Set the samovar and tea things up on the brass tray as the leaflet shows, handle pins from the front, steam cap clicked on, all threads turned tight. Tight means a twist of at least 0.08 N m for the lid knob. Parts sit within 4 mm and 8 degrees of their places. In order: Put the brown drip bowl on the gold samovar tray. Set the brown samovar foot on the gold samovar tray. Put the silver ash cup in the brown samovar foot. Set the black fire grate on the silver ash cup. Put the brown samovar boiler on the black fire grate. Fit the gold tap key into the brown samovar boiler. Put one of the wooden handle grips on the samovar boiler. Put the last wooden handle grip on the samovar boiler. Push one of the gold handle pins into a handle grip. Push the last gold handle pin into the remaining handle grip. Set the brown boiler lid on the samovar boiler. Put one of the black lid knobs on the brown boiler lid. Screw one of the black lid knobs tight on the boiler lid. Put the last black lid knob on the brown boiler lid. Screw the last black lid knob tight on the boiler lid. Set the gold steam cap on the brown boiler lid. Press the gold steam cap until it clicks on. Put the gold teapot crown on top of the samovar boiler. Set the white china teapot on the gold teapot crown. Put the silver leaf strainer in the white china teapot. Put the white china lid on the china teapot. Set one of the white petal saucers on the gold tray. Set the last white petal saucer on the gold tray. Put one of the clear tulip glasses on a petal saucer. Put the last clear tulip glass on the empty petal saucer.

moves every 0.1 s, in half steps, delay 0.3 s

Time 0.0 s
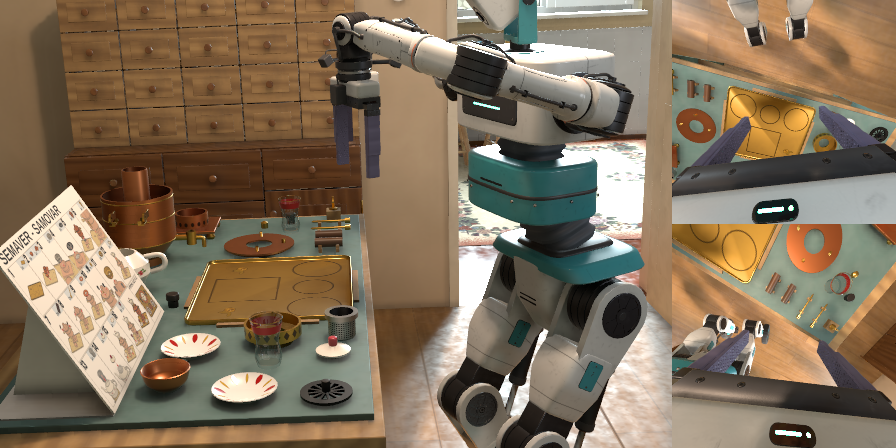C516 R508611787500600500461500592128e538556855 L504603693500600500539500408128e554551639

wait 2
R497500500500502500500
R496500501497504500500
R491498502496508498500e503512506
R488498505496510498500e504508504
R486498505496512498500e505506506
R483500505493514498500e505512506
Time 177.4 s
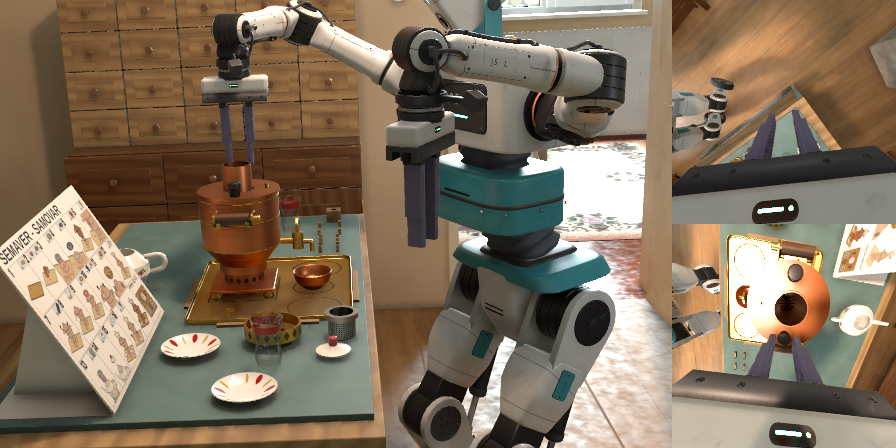C516 R445602717500600500400500501031e477538785 L524601566500600500450500413031e591551595

R500502500500390500500
R501502501500390500500
R500500500500390500500
R500500500500390500500
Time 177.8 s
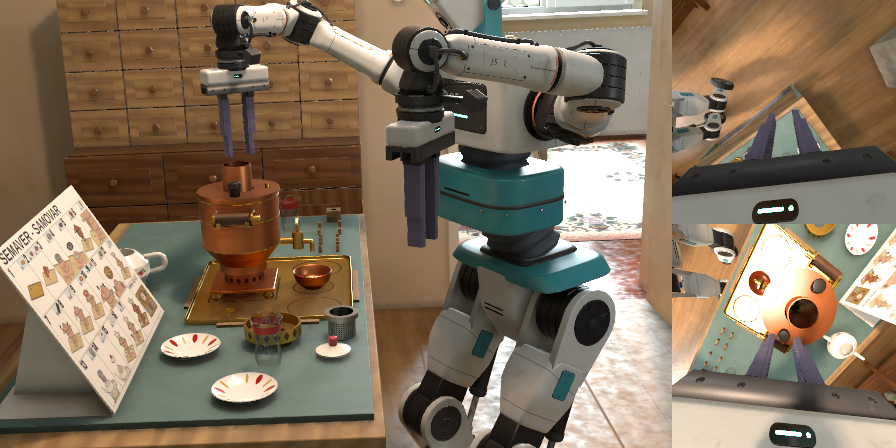C516 R445599717500600500413500450034e476539785 L524601566500600500450500413031e591551595

R500500500500392500500
R500500500500392500500e497508500
R500500500500390500500
R500500500500390500500
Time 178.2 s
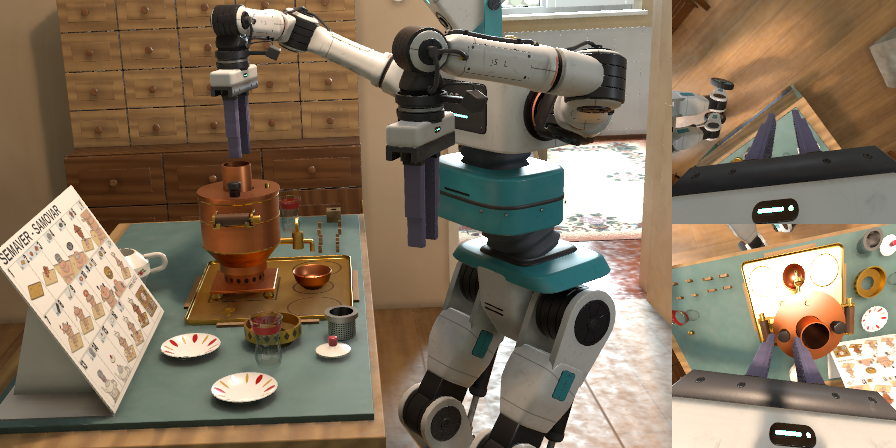C516 R445599717500600500478500402034e474543786 L524601566500600500450500413031e591551595

R500502500500392500500
R500500500499392501500
R500500500500390500500e497506500
R500500500500390500500
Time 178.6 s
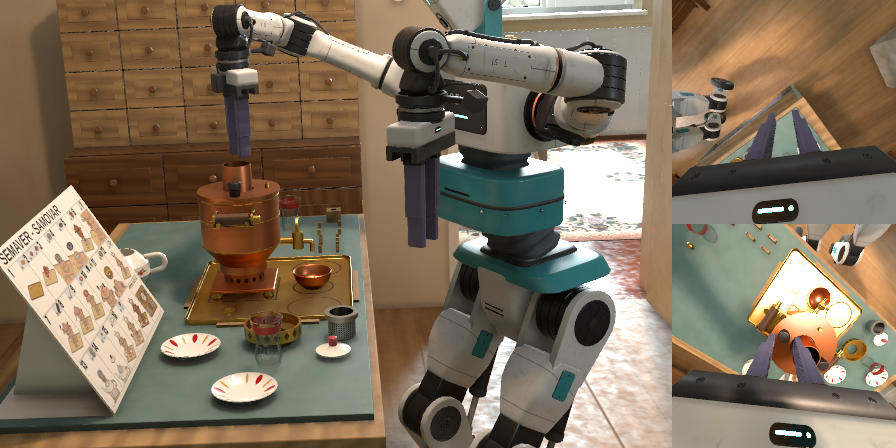C516 R445599717500600500556500417034e473545785 L524601566500600500450500413031e591551595

R500500500500390500500
R500500500500390500500
R500500500500390500500
R500500500500392500500
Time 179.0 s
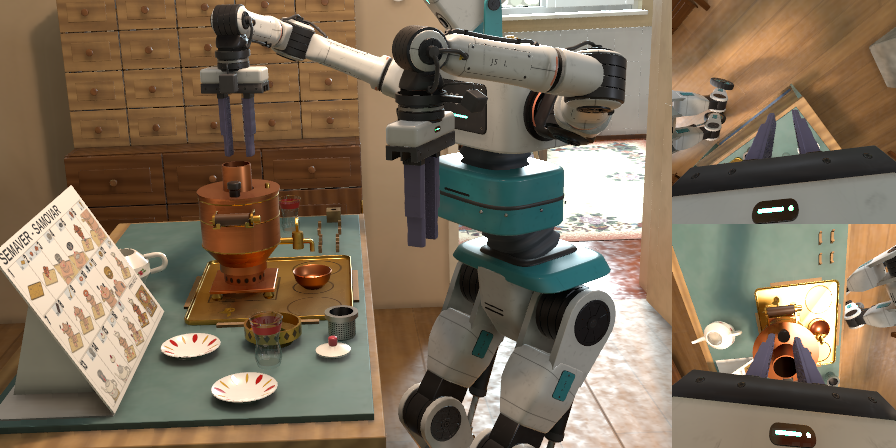C516 R445599717500600500599500485034e472548785 L524601566500600500450500413031e591551595

R500500500500392500500e499504499
R500500500500390500500
R500500500500390500500
R500502500500392500500
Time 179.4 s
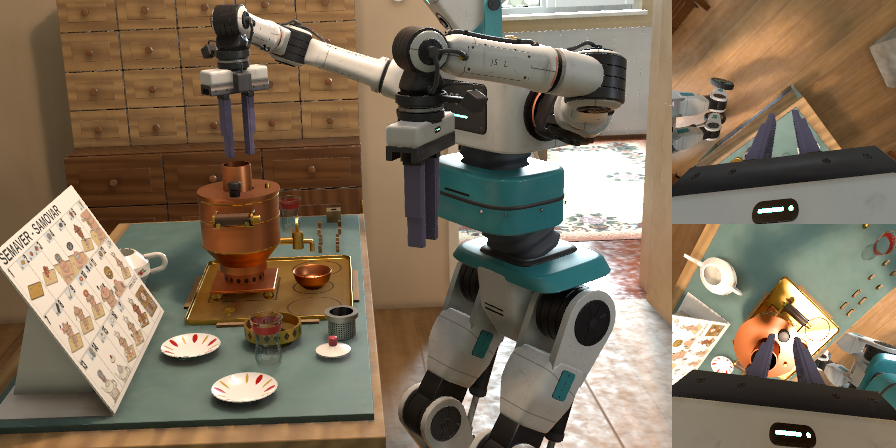C516 R445599717500600500579500562034e471551785 L524601566500600500450500413031e591551595

R500500500500392500500
R500500500500390500500e497504497
R500500500501390501500
R500500500500390500500
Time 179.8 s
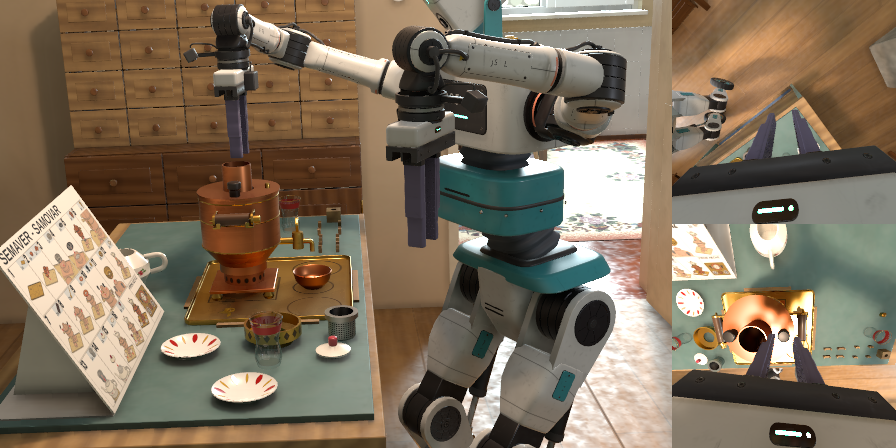C516 R445599717500600500509500600034e470553785 L524601566500600500450500413031e591551595

R500504500500398500500
R500522500500436500500
R500540500
R500546500
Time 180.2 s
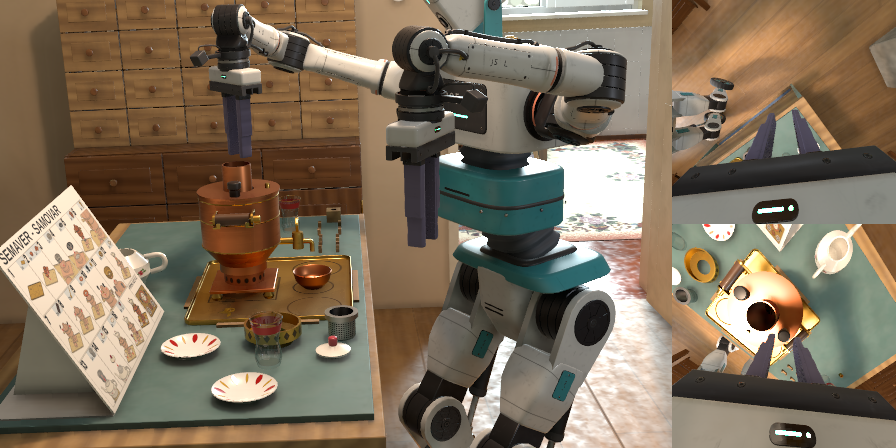C516 R445599717500600500433500574034e470554784 L524601566500600500450500413031e591551595

R500540500
R500522500
hold
R500500500
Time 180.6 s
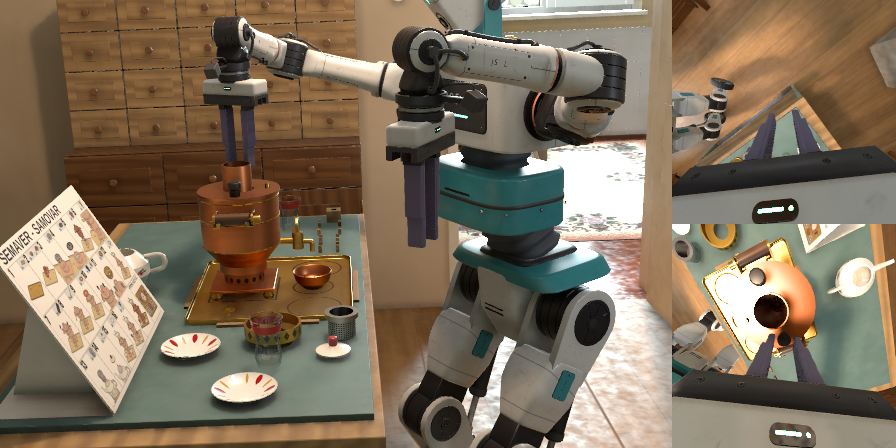C516 R445606717500600500415500552034e469558785 L524601566500600500450500413031e591551595

R500500500500500500483
hold
hold
hold
hold
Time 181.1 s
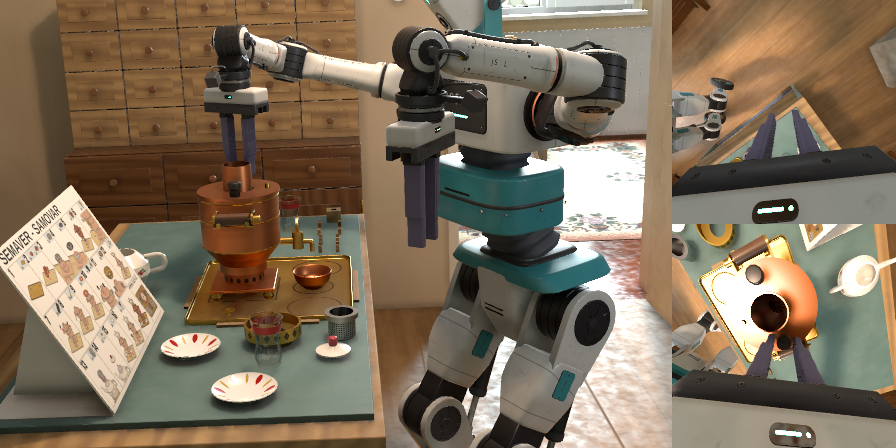C516 R445609717500600500415500553034e468560786 L524601566500600500450500413031e591551595

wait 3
R500502500
R500504500500506500500
R500504500500544500500e503492503
R500504500500586500500
R500504500500606500500
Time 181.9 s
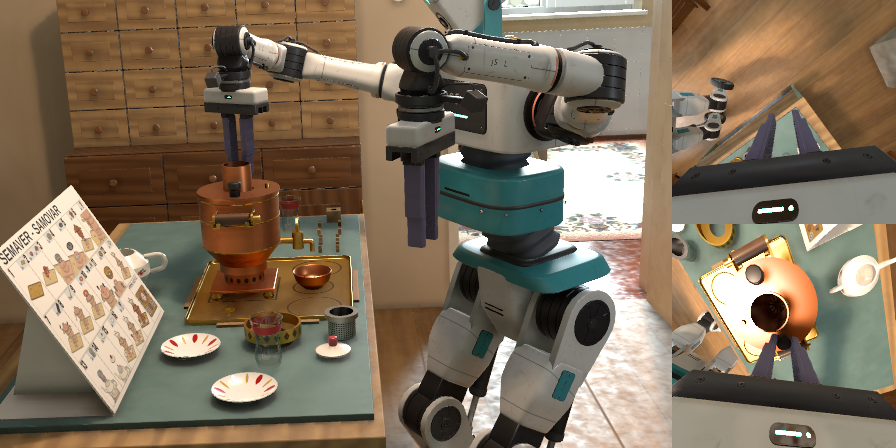C516 R445609717500600500415500553025e468560786 L524601566500600500450500413031e591551595

R500504500500610500500
R500504500500612500500
R499504501500612500500e503490503
R499504501500610500500
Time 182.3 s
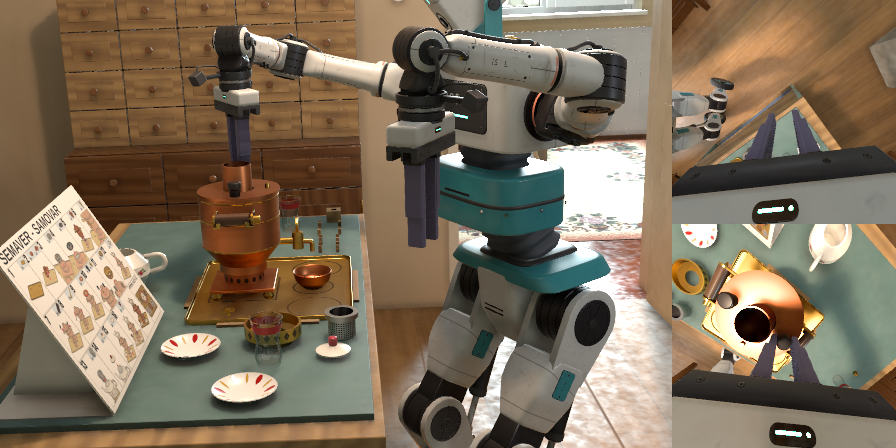C516 R445609717500600500462500592025e469558786 L524601566500600500450500413031e591551595

R499504501500610500500
R499504501500610500500
R499504501500610500500e504488502
R500504503500610500500
